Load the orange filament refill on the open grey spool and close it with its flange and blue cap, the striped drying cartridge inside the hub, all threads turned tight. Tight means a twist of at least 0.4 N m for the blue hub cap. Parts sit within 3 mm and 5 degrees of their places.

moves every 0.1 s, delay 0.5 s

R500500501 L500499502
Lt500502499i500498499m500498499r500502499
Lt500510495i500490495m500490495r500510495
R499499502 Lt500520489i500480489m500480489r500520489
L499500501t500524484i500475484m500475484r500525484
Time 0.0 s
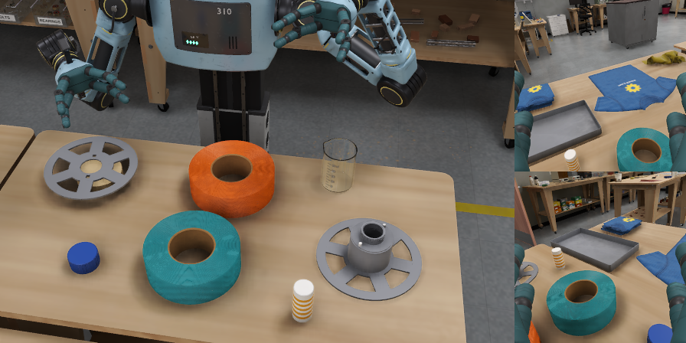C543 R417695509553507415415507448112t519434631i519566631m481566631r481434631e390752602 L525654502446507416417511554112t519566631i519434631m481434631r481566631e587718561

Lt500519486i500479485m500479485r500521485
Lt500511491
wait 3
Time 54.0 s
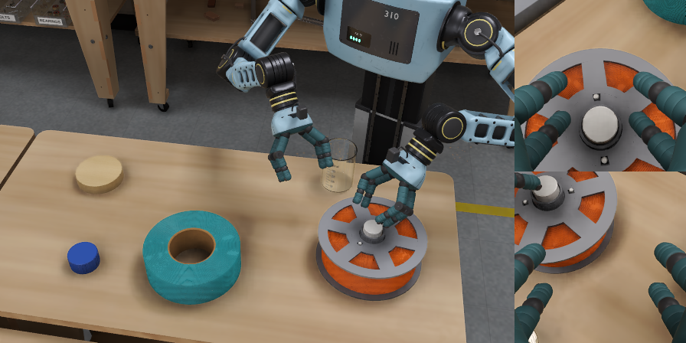C543 R526730498529571435409500459083t519450631i519549631m481550631r481450631e489731595 L560733470440569459444500583049t519533631i519467631m481467631r481533631e665713511

hold
L499500501
hold
hold
L500499502
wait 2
B500499502
B500496509
B500492518
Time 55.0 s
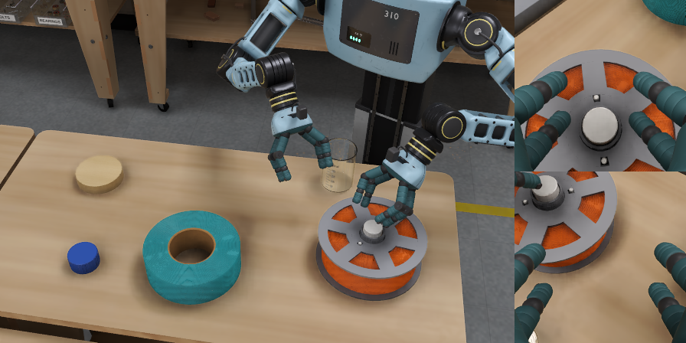C543 R526730498529571435409500459083t519450631i519549631m481550631r481450631e489731595 L560733470440569459444500583049t519533631i519467631m481467631r481533631e664713511

B499487528
B499483538
B500479547
B500476555
B500473562
B500470569
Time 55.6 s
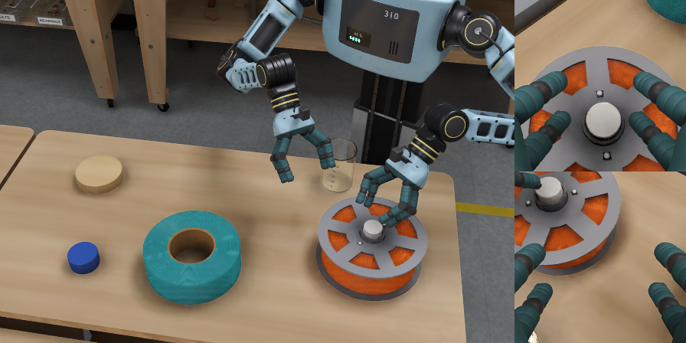C543 R528730497531571436410499456083t519450631i519549631m481550631r481450631e488731594 L562733470441569458442500581049t519533631i519467631m481467631r481533631e666713514

B500468574
B500466578
B501464582
B501463584
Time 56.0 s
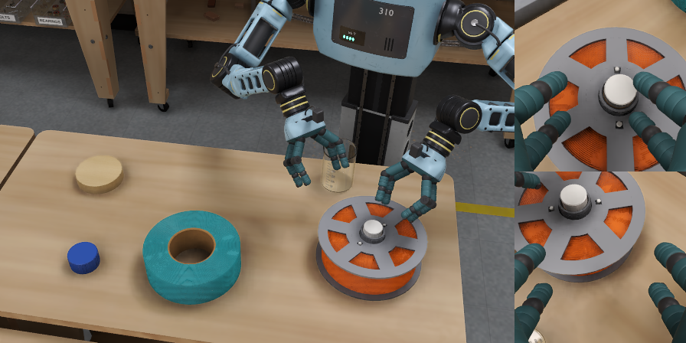C543 R536730495539571441416499445083t519450631i519549631m481550631r481450631e484731585 L574733472447569450432500573049t519533631i519467631m481467631r481533631e671713529

B501463585
B500463584
B500464582
B500465579
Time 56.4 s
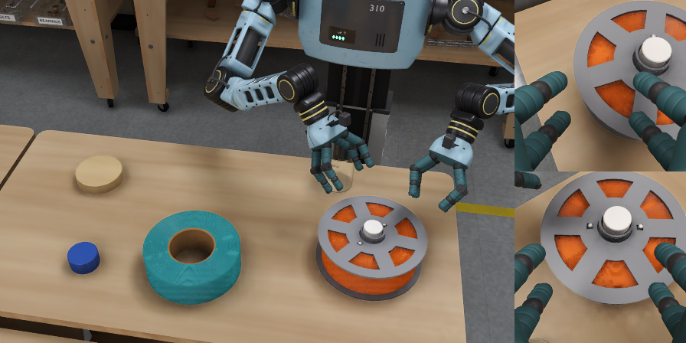C543 R551730493550571450430500429083t519450631i519549631m481550631r481450631e481731571 L592733479459569440418500557049t519533631i519467631m481467631r481533631e675713555

B501467575
B501469571
B500472565
B499475557
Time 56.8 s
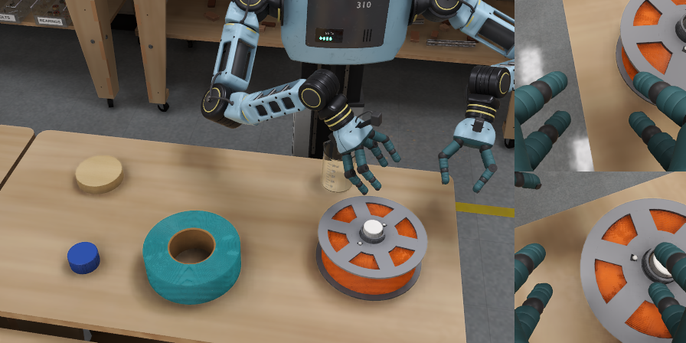C543 R568730495561571464449500414083t519450631i519549631m481550631r481450631e481731553 L611733491474569432407500535049t519533631i519467631m481467631r481533631e673713585

B499478549
B500482540
B500486532
B500491522
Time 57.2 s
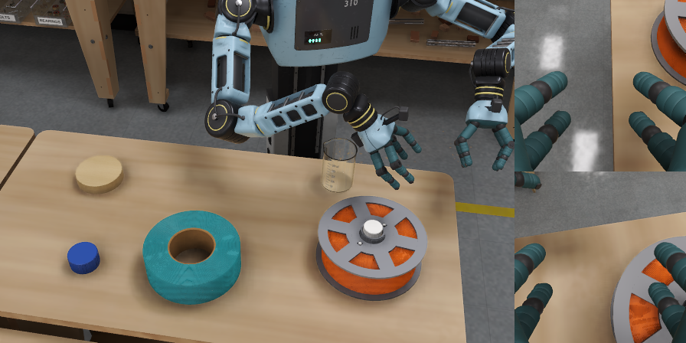C543 R583730501568571480472500404083t519450631i519549631m481550631r481450631e486731535 L627733508492569428401500512049t519533631i519467631m481467631r481533631e663713617

B500495512
hold
hold
hold
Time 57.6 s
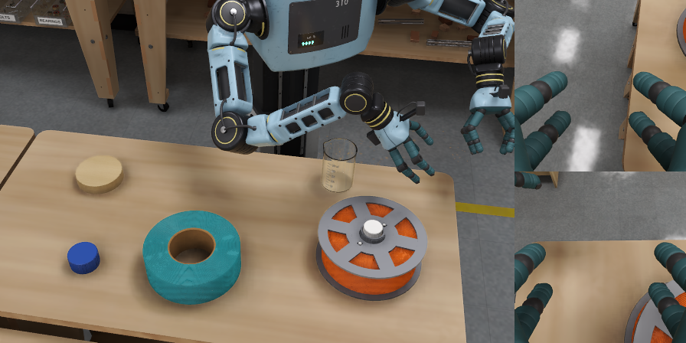C543 R591730505570571488484499401083t519450631i519549631m481550631r481450631e489731528 L633733518501569427400500499049t519533631i519467631m481467631r481533631e656713628

hold
hold
R485500498500501501500 L486502498499503500500t500506500i500494500m500494500r500506500
R472501495500502503500 L473505494497506500500t500516500i500484500m500485500r500516500
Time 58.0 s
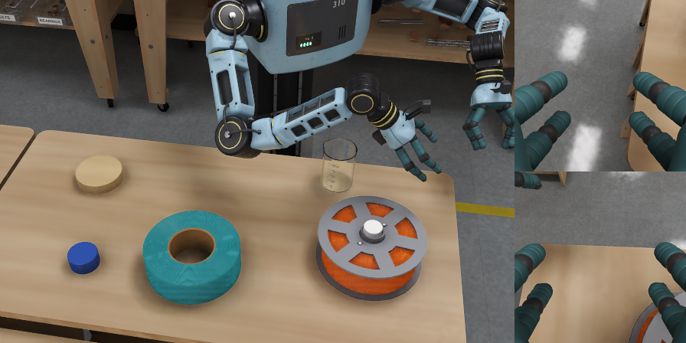C543 R593730507570571491488500401083t519450631i519549631m481550631r481450631e491731526 L635733521504569428400500495049t519533631i519467631m481467631r481533631e654713632

R454502491501503505500 L457510490496510500500r500515500
R443503488501504507500e462501499 L446513486495513500500i500489500
R435504486501505508500e456500501 L439516483494516500500
R432505486502506508500e453498504 L436516482494517501500
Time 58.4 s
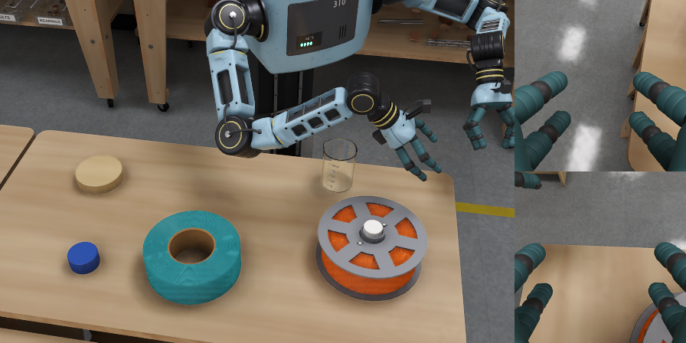C543 R593730507570571491488500401083t519450631i519549631m481550631r481450631e490731526 L634733521503569427400500496051t519534631i519467631m481466631r481533631e654713632

R431505485502506509500e451495506 L435517482494517501500
R430506485502506509500e450492508 L436517483494517502500
R430506485502505509500e450490510 L437517483494517502500
R430505485502505509500e450487512 L439516484494516502500
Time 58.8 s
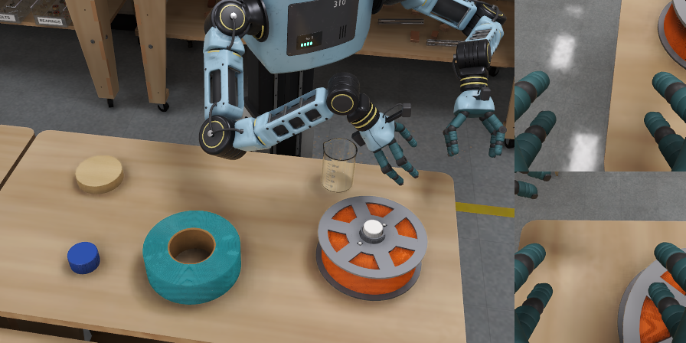C543 R576731503565575489483499401083t519450631i519549631m481550631r481450631e478731526 L618737517493565424400500509080t519548631i519452631m481453631r481547631e651720627

R430505486502505509500e452485515 L447514486494514502500
R430505486502506509500 L457511489495511502500
R430506486503506509500 L473507494497507501500
R431506486503506509500
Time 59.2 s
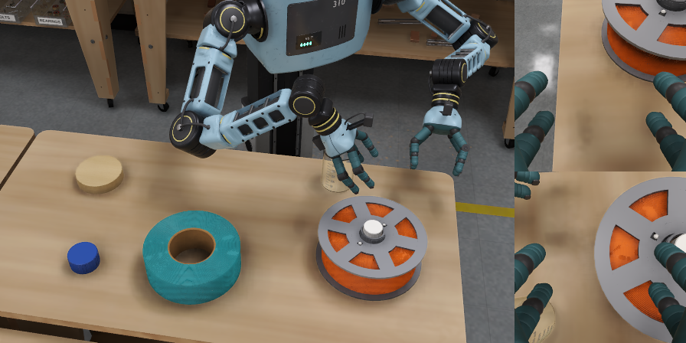C543 R555733499558580486477500403083t519450631i519549631m481550631r481450631e465730528 L599742511479560423403500526080t519548631i519452631m481452631r481548631e646726620

R431506486503506509500e461477522
R431506486503506509500e466479523
R431506485503506509500e472483523 L501500501
R431506485503506509500e478488522
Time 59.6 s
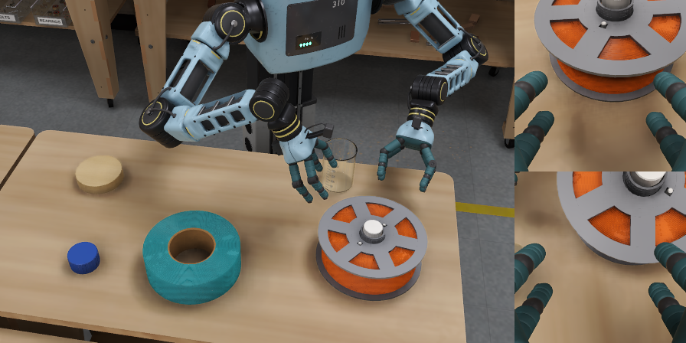C543 R532735494549586485471500404083t519450631i519549631m481550631r481450631e448726533 L581747506466555424409500541080t519548631i519452631m481452631r481548631e640733613

R431507485503506509500e484494520
R431507486503506509500e489500518
R431507486503506509500
R431507486504506509500
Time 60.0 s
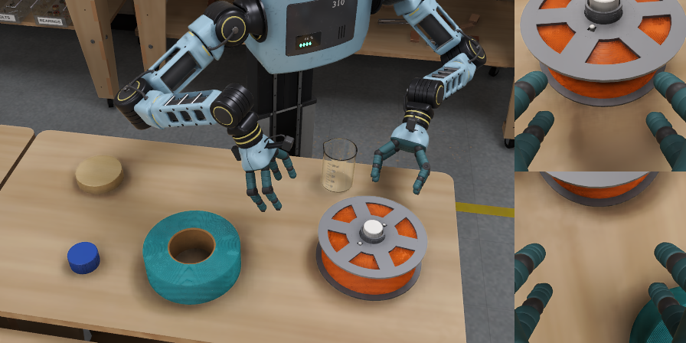C543 R505738488539591485464500407083t519450631i519549631m481550631r481450631e431717543 L579747506465554424409500542080t519548631i519452631m481452631r481548631e639734611

R431508486504506509500
R431508486504506509500
R431509486504506509500
R430509486504506509500
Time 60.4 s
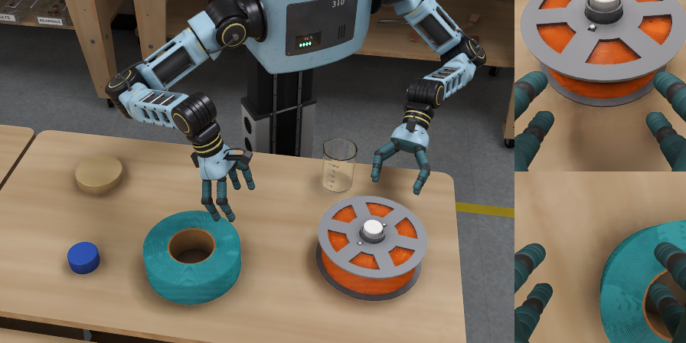C543 R485740483531594486459500409083t519450631i519549631m481550631r481450631e427716549 L579747506465555424409500542080t519548631i519452631m481452631r481548631e639733611

R431510486504506508500
R431511486504506508500
R432512486504506508500
R433513486504506509500
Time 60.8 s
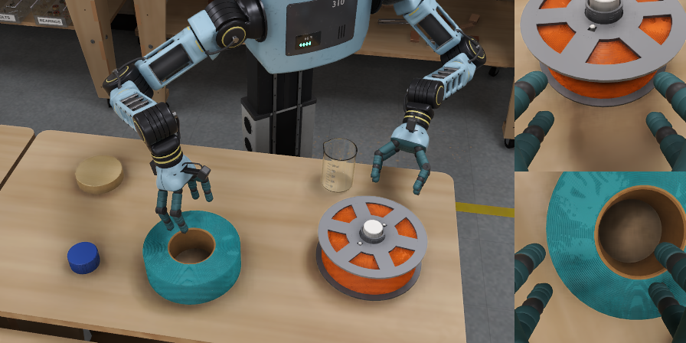C543 R462743478522597489453501412083t519450631i519549631m481550631r481450631e425716552 L579748506465555424409500542080t519548631i519452631m481452631r481548631e639733611

R437515487504506508500
R441516487504506508500e504471482
R446515490503505507500e508481479
R453513492502505506500
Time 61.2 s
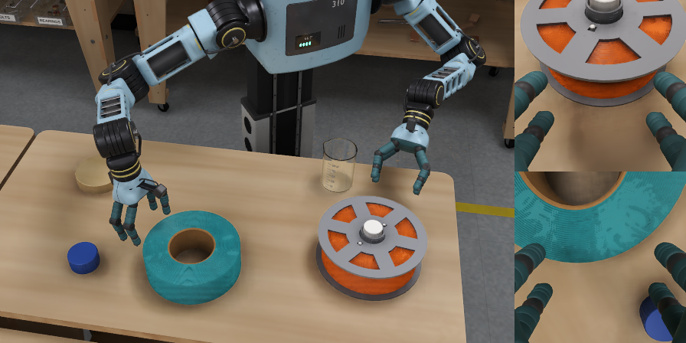C543 R438747473513599493447501415083t519450631i519549631m481550631r481450631e423711552 L579747506465555424409500542080t519548631i519452631m481452631r481548631e639733611

R468509495501503505500
hold
R495501500
hold
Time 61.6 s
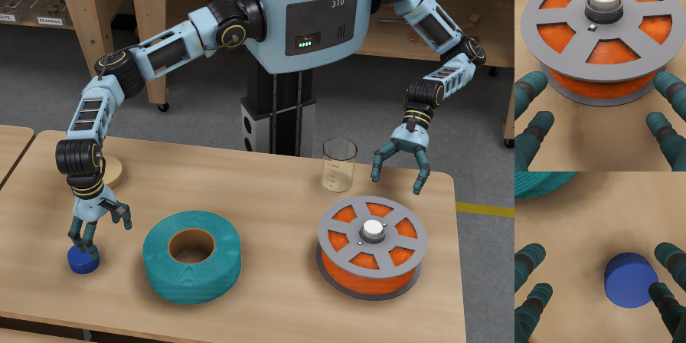C543 R418752469505600499442502419083t519450631i519549631m481550631r481450631e423702547 L579748506465555424409501542080t519548631i519452631m481452631r481548631e639733611

hold
hold
hold
hold
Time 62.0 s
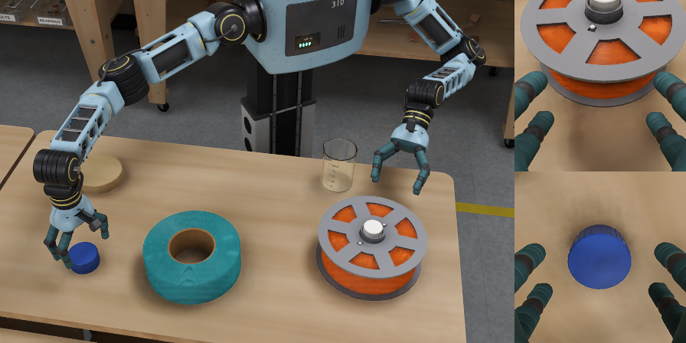C543 R407755467501600500439500421083t519450631i519549631m481550631r481450631e427702541 L579747506465555424409501542080t519548631i519452631m481452631r481548631e639733611

R503499503 L502499502
hold
L502499502
hold
R501499502
hold
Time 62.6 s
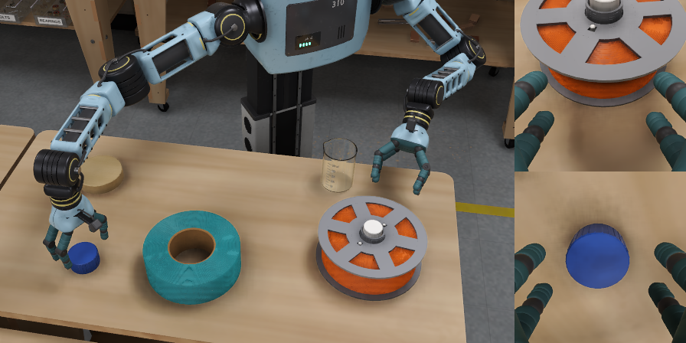C543 R407755467500600500439500421083t519450631i519549631m481550631r481450631e427702541 L579748506465555424409500542080t519548631i519452631m481452631r481548631e639734611

hold
R499507504t500504500i500495500m500495500r500504500
R497515506
R496522506500501499500t500504500m500495500
R497523505t500504500i500495500m500495500r500504500
R499521503t500504500i500495500m500495500r500504500
R501516503t500505500m500495500r500504500
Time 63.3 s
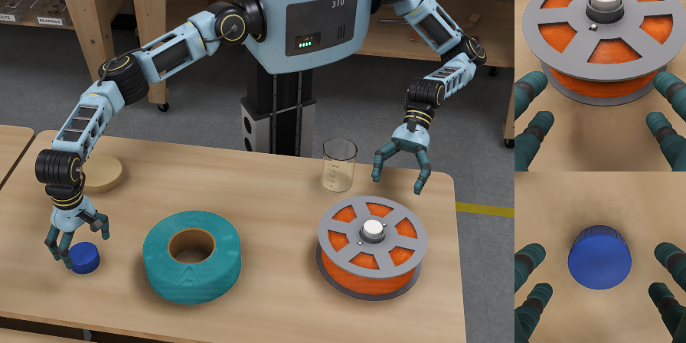C543 R407755467500600500439500421083t519450631i519549631m481550631r481450631e427702541 L580747506465555424409500542080t519548631i519452631m481452631r481548631e639733611

R501509502t500505500i500495500m500495500r500504500
Rt500505500i500495500m500495500r500504500
Rt500505500i500495500m500495500r500504500
Rt500505500i500495500m500495500r500504500
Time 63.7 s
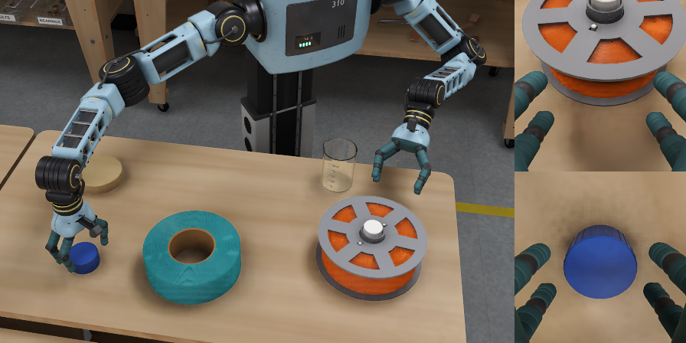C543 R406762468501600500439500421074t519455631i519545631m481545631r481454631e427703542 L580747506465555424409500542080t519548631i519452631m481452631r481548631e639733611

Rt500505500i500495500m500495500r500504500
R501498502t500505500i500495500m500495500r500505500
R501494502t500505500i500495500m500495500r500505500
R502488502t500500499i500495500m500500499r500505500
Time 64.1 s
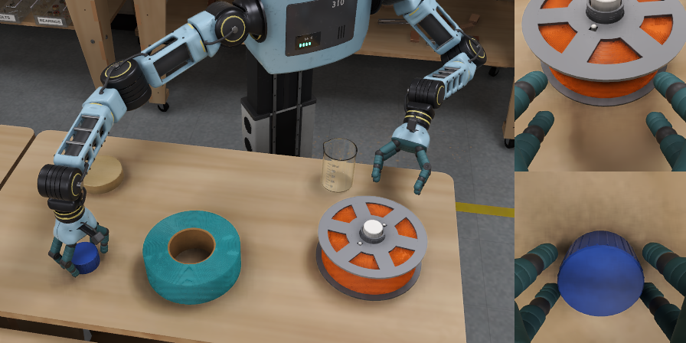C543 R406766468501600500439501421062t519461631i519539631m481539631r481458631e427705542 L580747506465555424409500542080t519548631i519452631m481452631r481548631e639733611

R508481503500498500500t500501500i500499500m500499500r500501500
R515475503500496500500t500514497i500480495m500479495r500520496
R528469504500492500500t500527492i500462485m500460486r500538487
R539465504500490500500t500535486i500451474m500449475r500550476e491479509
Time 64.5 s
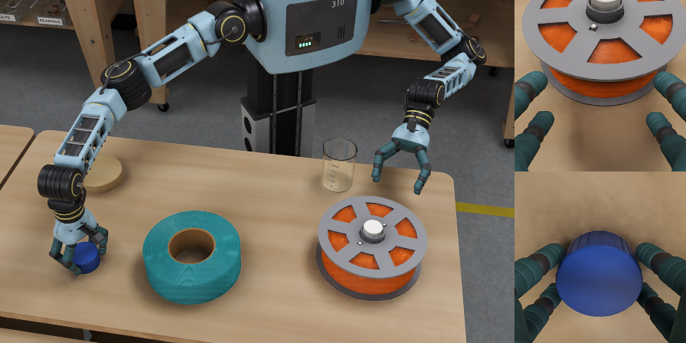C543 R406766468501600500439501421051t519466631i519534631m481535631r481463631e427705542 L580747506465555424409500542080t519548631i519452631m481452631r481548631e639733611

R551464504500487500500e493481508
R558465505500486500500e497489502
R563468505500485499500t499531488e500493499
R564471505500485499500e504502494
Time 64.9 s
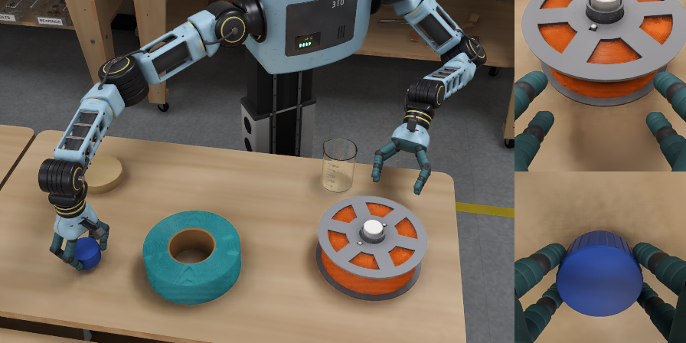C543 R409760468500600500441500420047t519468631i519531631m481533631r481466631e425701543 L580747506465555424409500542080t519548631i519452631m481452631r481548631e639733611

R565474505500484499500e509514489
R566476504500484499500
R568479503500484499500
R570482503500485499500e523518475
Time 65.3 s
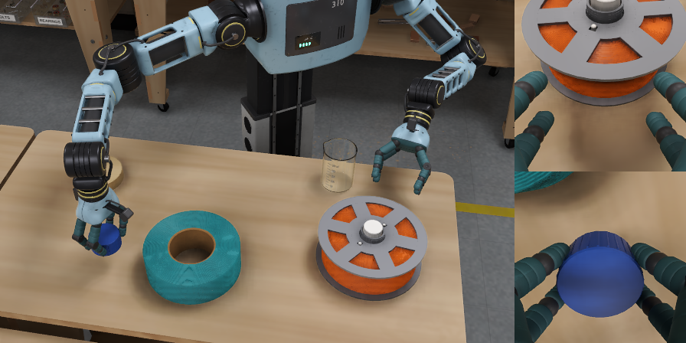C543 R423750468499600500451500413044t520470630i519530631m481533631r481467631e423696545 L580747506465555424409500542080t519548631i519452631m481452631r481548631e639733611

R571486503500485499500e524509474
R570488504500485499500e525503474
R570491504500484499500e528502473
R570494504500484499500e529497473
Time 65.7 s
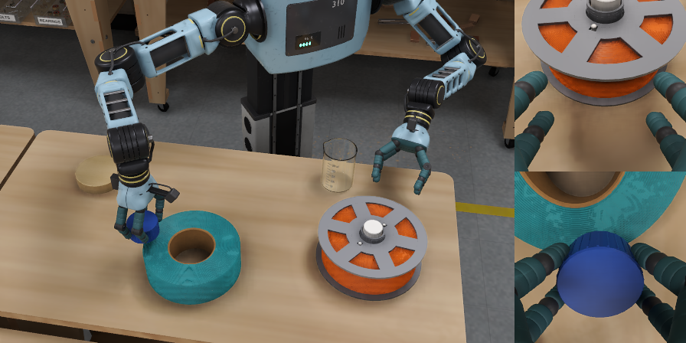C543 R444741469500600500468500405044t520470630i519530631m481533631r481467631e425699542 L580747506465555424409501542080t519548631i519452631m481452631r481548631e639733611

R571497503500484499500e532496473
R571498503499485499500e534492473
R571500503499485499500e538494474
R570500504499485500500e540493476
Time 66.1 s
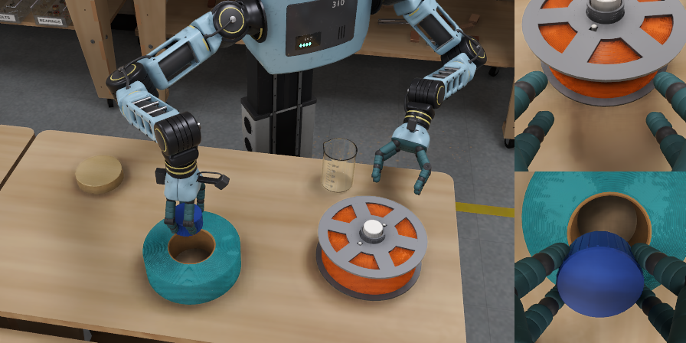C543 R468736469500600500485500401044t520470630i519530631m481533631r481467631e433703534 L580747506465555424409501542080t519548631i519452631m481452631r481548631e639733611

R570502504500484500500e546497477
R570502504500485499500e548494479
R570503504500485499500e551495482
R569503504499485499500
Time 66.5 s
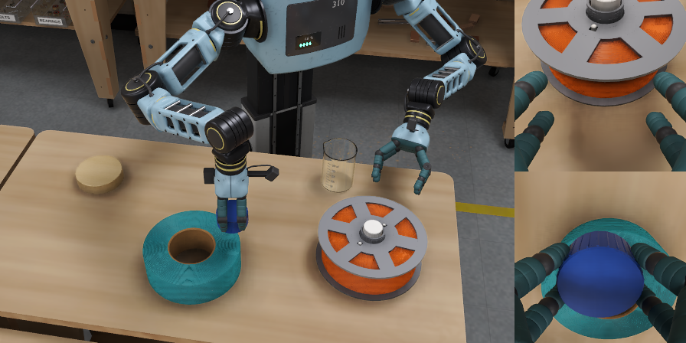C543 R491735469500600500503500400044t520470630i519530631m481533631r481467631e443702525 L580747506465555424409501542080t519548631i519452631m481452631r481548631e639733611

R569503504499485499500
R569502504499485499500
R568501503500485499500
R565501504500485500500
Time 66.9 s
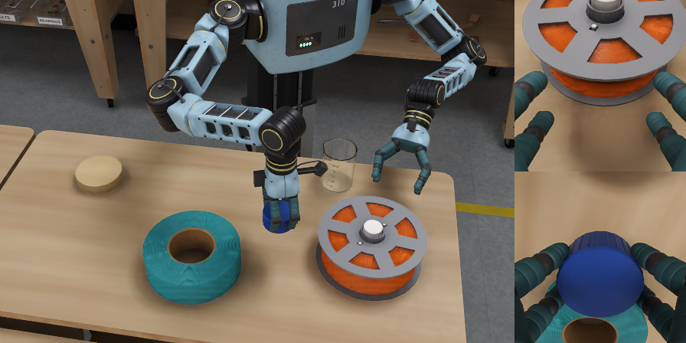C543 R515736470500600500521500402044t520470630i519530631m481533631r481467631e458700517 L580747506465555424409501542080t519548631i519452631m481452631r481548631e639733611

R556500503499487499500
R545499503499490499500i501453474m501450474r501548476
R528499502499494499500
hold
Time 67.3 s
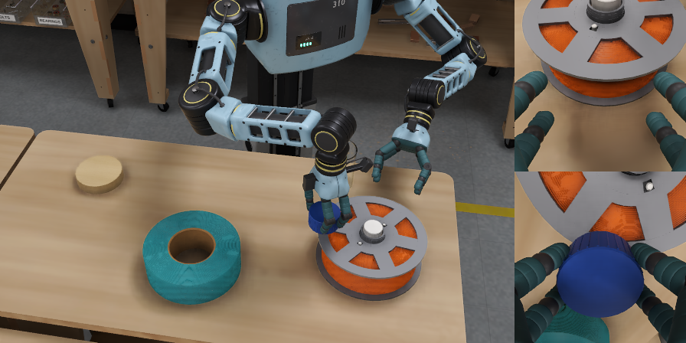C543 R538737470500600500538500407044t520470630i519530631m481533631r481467631e476699512 L580747506465555424409501542080t519548631i519452631m481452631r481548631e639733611

hold
R499500501
hold
hold
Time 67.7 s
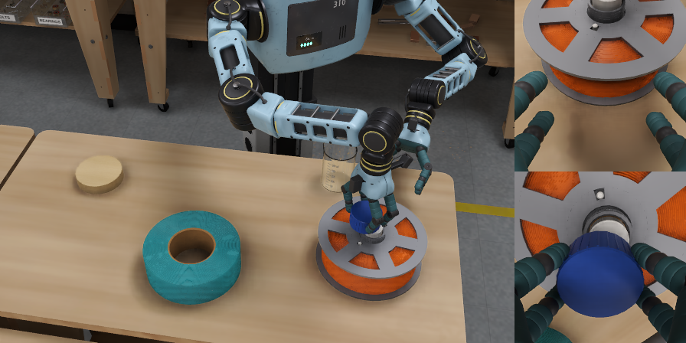C543 R558737471500600500552500414044t520470630i519530631m481533631r481467631e496696513 L580747506465555424409500542080t519548631i519452631m481452631r481548631e639733611

hold
hold
R498500501
hold
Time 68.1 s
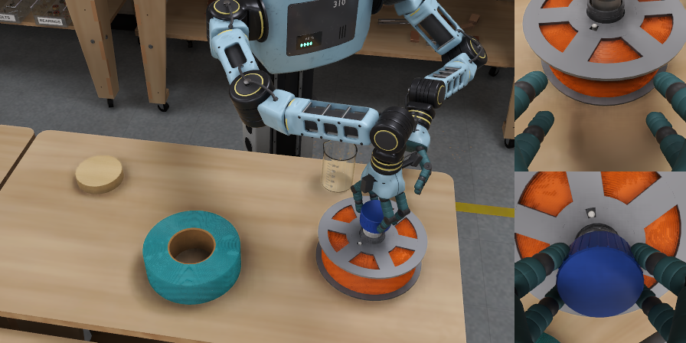C543 R562737471500600500554500416044t520470630i519530631m481533631r481467631e499695514 L580747506465554424409500542080t519548631i519452631m481452631r481548631e639733611

Ri501453475m501450474r501548476
hold
Ri501453475m501450474r501548476
Ri501453475m501451474r501548476
Ri501453475m501451474r501548476
R498501502i501453475m501450474r501548476 L498501499
